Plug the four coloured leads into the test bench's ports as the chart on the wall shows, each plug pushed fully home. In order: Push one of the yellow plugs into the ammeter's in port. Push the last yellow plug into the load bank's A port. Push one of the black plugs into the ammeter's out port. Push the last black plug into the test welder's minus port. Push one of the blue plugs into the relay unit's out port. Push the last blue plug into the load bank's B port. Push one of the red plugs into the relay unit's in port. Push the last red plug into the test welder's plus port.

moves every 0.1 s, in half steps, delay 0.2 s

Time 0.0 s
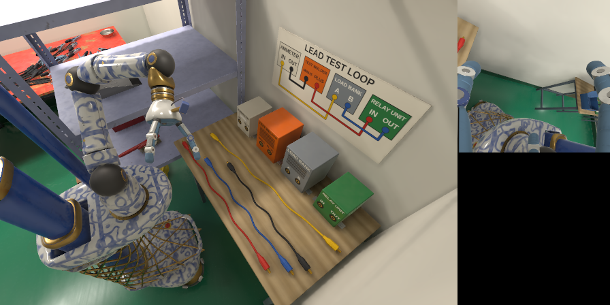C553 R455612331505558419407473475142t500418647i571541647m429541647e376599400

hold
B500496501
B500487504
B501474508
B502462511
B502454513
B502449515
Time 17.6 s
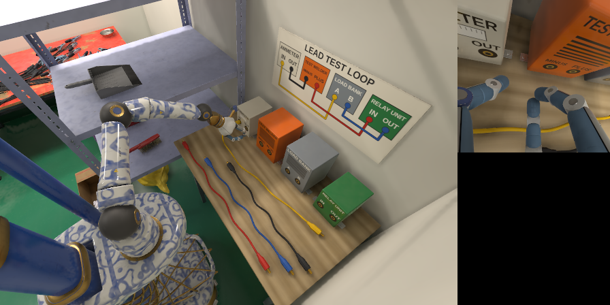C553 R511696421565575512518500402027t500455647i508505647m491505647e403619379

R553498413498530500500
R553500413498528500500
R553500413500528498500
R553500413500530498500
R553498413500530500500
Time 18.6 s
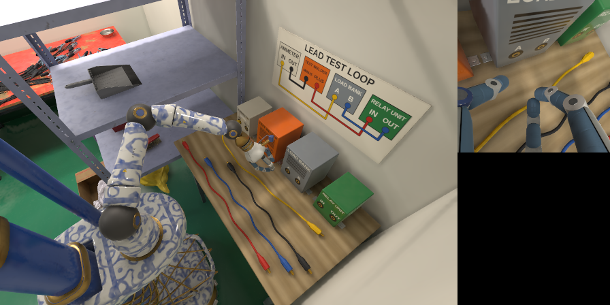C553 R540696371562575476464500407027t500455647i508505647m491505647e424625382

R555500413500530498500
R555500414500528498500
R553502413500528500500
R553506413500528500500
R553514415500528500500
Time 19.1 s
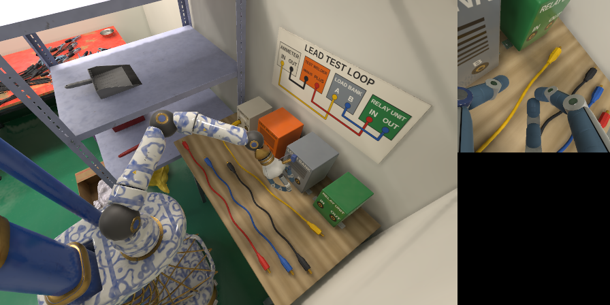C553 R554696347553575460440500420027t500455647i508505647m491505647e443632379

R552522419500526500500
R548534429500522498500
R540542443500516498500
R528538462
R517530477500502500500
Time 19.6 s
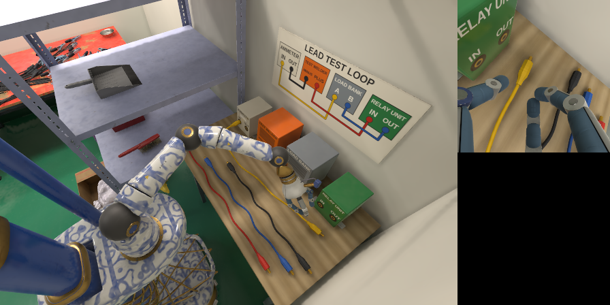C553 R568704326542575449423500436027t500455647i508505647m491505647e462642370

R508518490
hold
hold
hold
hold
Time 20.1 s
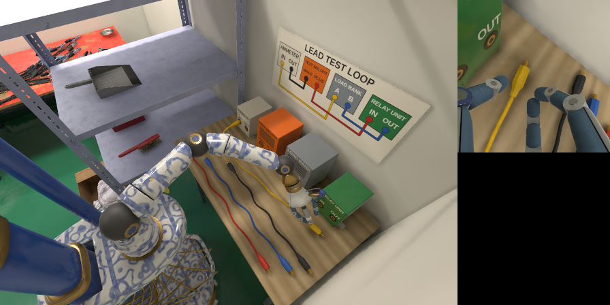C553 R570708323542575449423500436027t500455647i508505647m491505647e465645368

R504518493502494500500t500503500i497498500m503499500
R511538485502490500500t500505500i495497500m505498500
R515544484500492500500
R515544486t500505500
R514540488t500505500
R514532490t500505500m503499499
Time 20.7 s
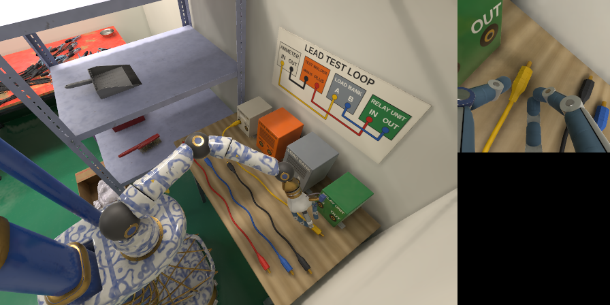C553 R572716320544575451426500433021t500460647i507503648m493503648e469648366

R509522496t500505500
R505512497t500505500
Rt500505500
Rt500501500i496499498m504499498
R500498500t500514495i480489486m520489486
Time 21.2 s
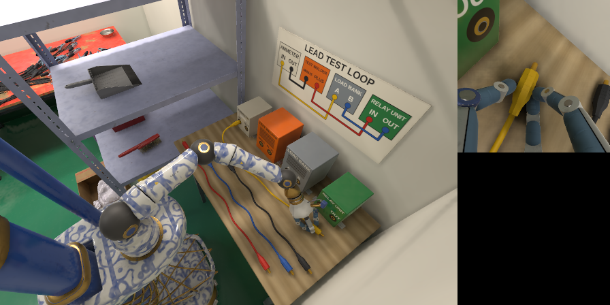C553 R575722319545575451426500433016t500466647i506503648m493503648e471652364

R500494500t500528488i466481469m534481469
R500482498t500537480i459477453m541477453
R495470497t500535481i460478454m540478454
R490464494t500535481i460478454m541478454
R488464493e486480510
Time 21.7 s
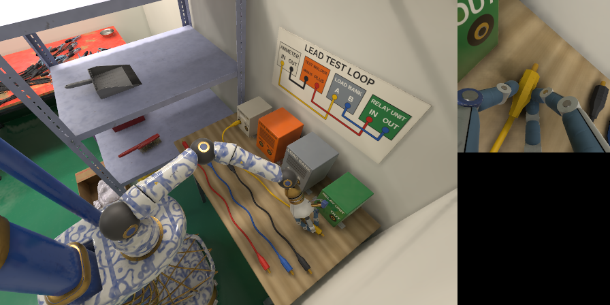C553 R575719318545575451426500432010t500470646i504501647m495501647e471650365

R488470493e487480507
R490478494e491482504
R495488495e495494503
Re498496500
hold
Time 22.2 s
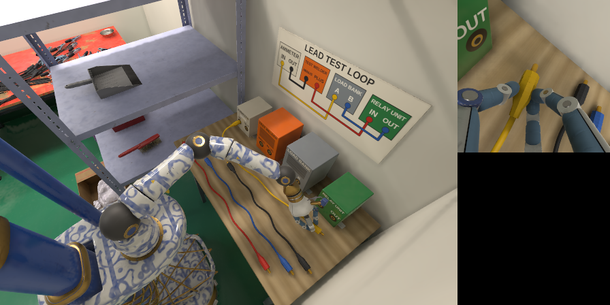C553 R572712317545575451426500432010t500471645i504502647m495502647e468645366

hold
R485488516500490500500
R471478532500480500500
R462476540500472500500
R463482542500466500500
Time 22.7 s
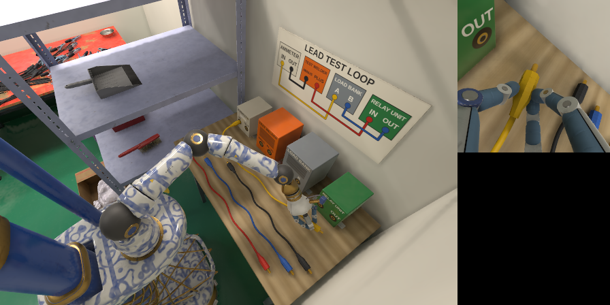C553 R569710320548575455431500427010t500471645i504502647m495502647e464639369

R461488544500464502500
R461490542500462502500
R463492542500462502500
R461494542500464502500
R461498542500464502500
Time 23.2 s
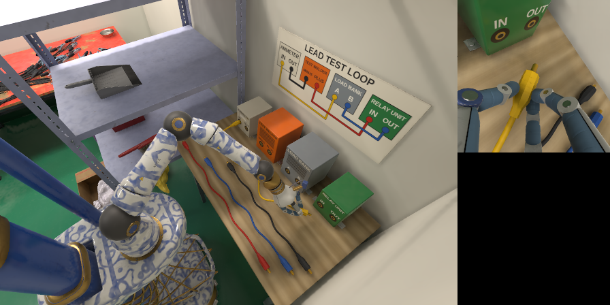C553 R559706332561575474460500408010t500471645i504502647m495502647e455616365

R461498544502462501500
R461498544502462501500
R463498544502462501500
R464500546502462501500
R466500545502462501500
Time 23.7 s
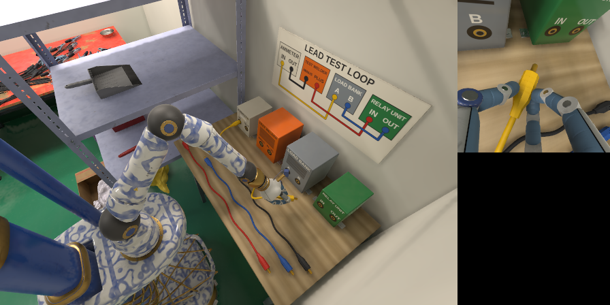C553 R549706345566575496494500400010t500471645i504502647m495502647e456596344

R470502546500462502500
R473504550500462502500
R480508552502464501500
R490510552502464501500
R511516547502464501500
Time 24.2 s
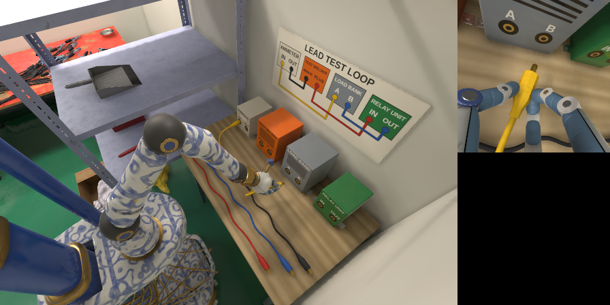C553 R541706359563575519530499404010t500471645i504502647m495502647e461591330

R528522538502466501500
R536520528502478501500
R531514519500490502500
R517510510
hold
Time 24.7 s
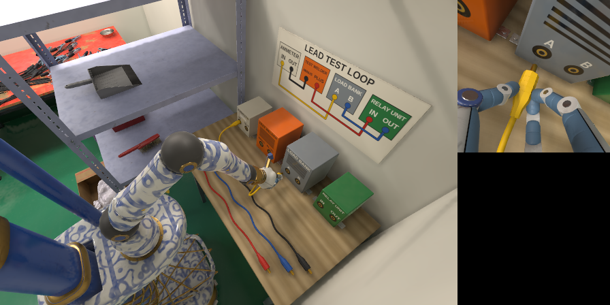C553 R547710370556575534552500414010t500471645i504502647m495502647e471598322

R500500498502500500500
hold
R500500498
R502500500
R509500502501502496500
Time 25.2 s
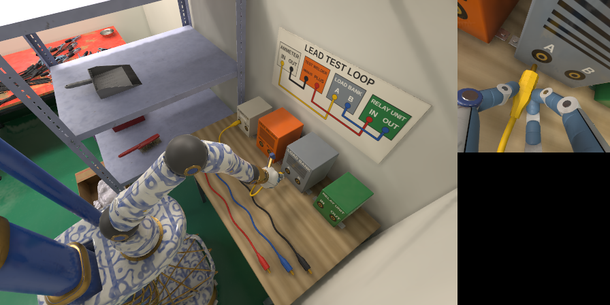C553 R548711370556575535552500415010t500471645i504502647m495502647e472599321

R515500504504504493500
R516500508
R517500510
R517498512
R517498510
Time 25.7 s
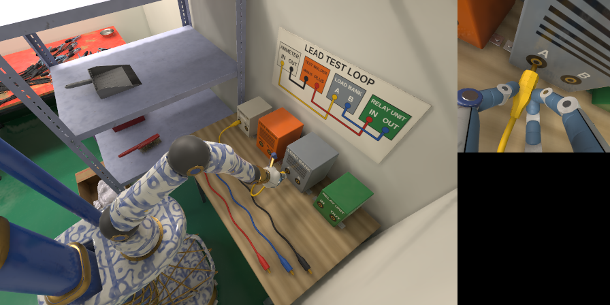C553 R552711371559573535551500414010t500471645i504502647m495502647e474601322

R519498510
R522500513
R522502515
R527498516t500532483i461477455
R526498514
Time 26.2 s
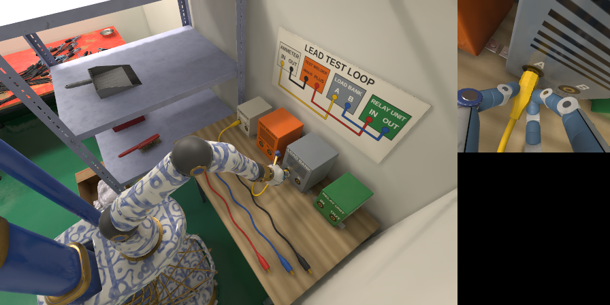C553 R555711373558573535551500414009t500472644i503502646m494502648e475603324

R516498508
R505498503
R495498497
R495500495
hold
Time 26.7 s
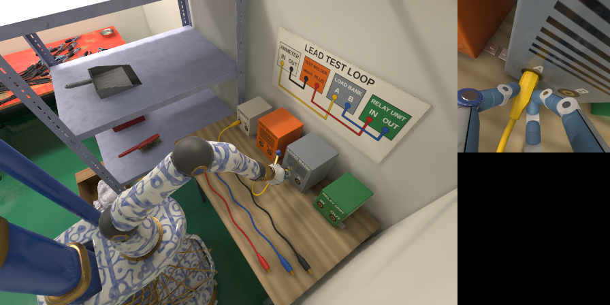C553 R555711374559573535551500414010t500472644i503502647m494503648e475602324

Ri461477454
hold
Rt500514495i473484474m530483473
Rt500479500i505503500m497502499
Rt500476500
Rt500476498
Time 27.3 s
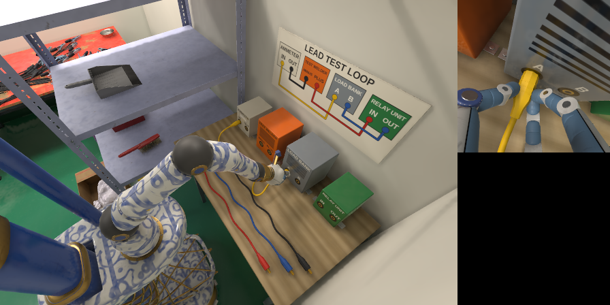C553 R555711373559572535551500414012t500468645i504501646m494501647e475602324

Rt500491500m499502500
Rt500504501i501501500
Rt500509502
Rt500508502
Rt500505501
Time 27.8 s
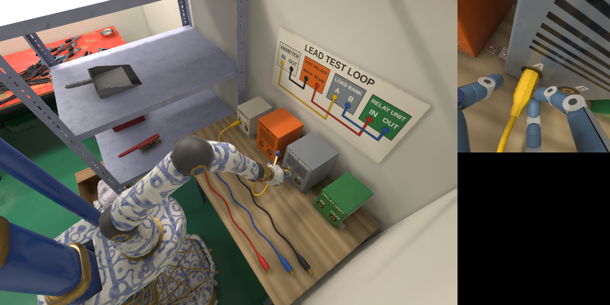C553 R555711373559572535551500414028t500453645i508505647m491505647e475602324

hold
hold
hold
R487478491
R477456481500496500500
R470450477500484500500
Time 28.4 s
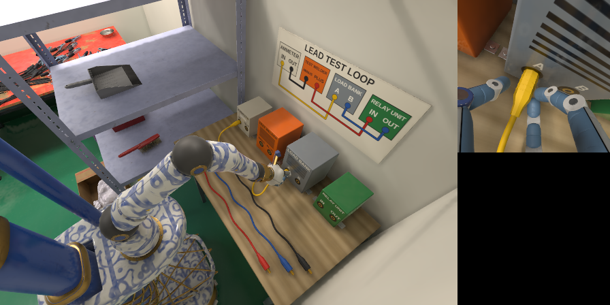C553 R554711373559573535551500414025t500457646i508505647m491505647e474600323

R466454479499470502500t500499500
R464466488499464502500t500498500
R459478500500462502500
R457486508500460502500
R457490510500460500500
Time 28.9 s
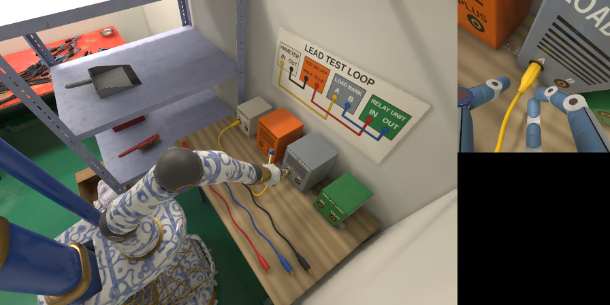C553 R545699369550573546568500427026t500456646i508505647m491505647e471595301

R458494512502462500500
R456500515502460501500
R456502515500460502500
R458500514500462500500e522554437
R459502516500462500500e524558445
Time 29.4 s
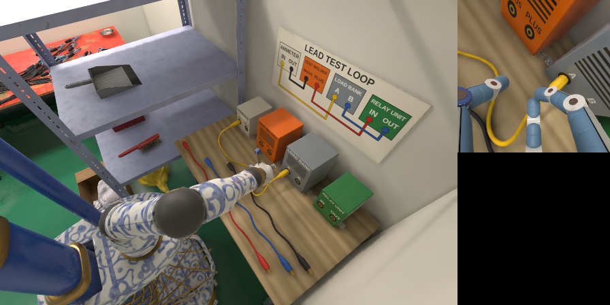C553 R532698372530574560590500455026t500456646i508505647m491505647e475603282

R461504516500462502500e525558457
R459506518500462502500e523556470
R460508520500462500500e524556480
R460508520498462500500
R460510520498462500500
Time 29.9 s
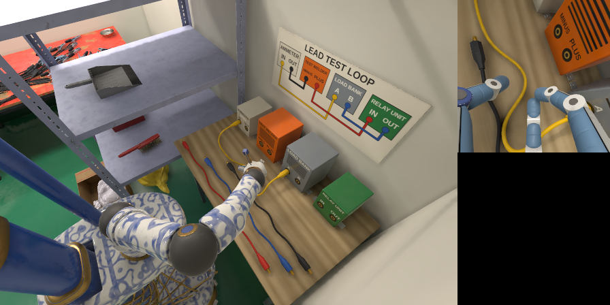C553 R520699377507575566599499490026t500456646i508505647m491505647e481617272

R460514520500462500500
R462516522500462500500
R464520523498462500500
R469524524498462500500
R471530526498464500500
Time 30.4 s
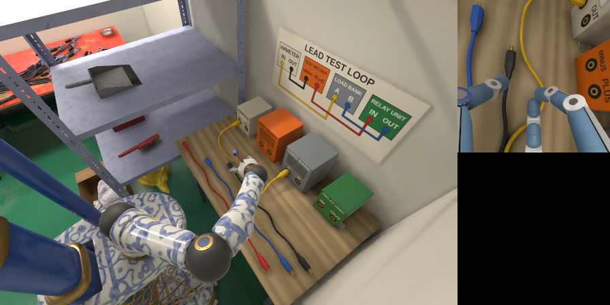C553 R508703383484575564597499526026t500456646i508505647m491505647e487629274

R475534525498466500500
R481534523500476500500
R486530518500488500500e512530524
R492518510e507520513
R499506502500498500500e503508505
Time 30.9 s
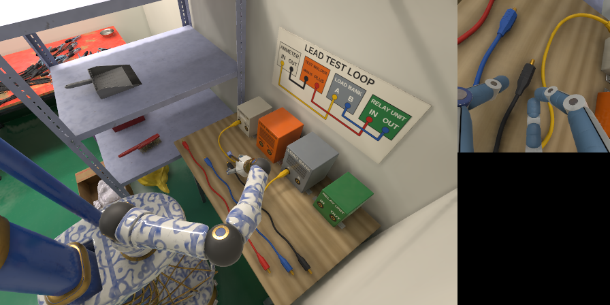C553 R501712389466576555585500552026t500456646i508505647m491505647e493640283

Re500498500
hold
R500500502t500502500i498498500m503499500
R502510510500502500500t500504500i496497500m505497500
R502522516i496497500
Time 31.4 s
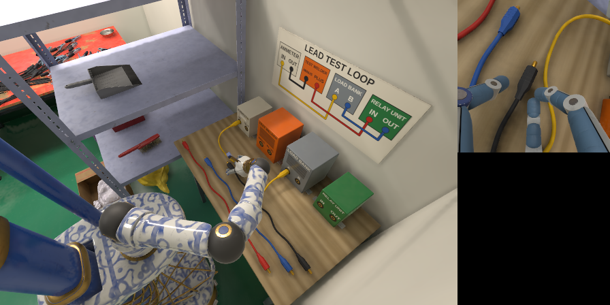C553 R501713390465576555584500554026t500456646i508505647m491505647e493641284

R496528517500502500500t500504501i496498500
R492530516t500504500
R490528511t500504500
R490522509t500505500
R491514506t500505500
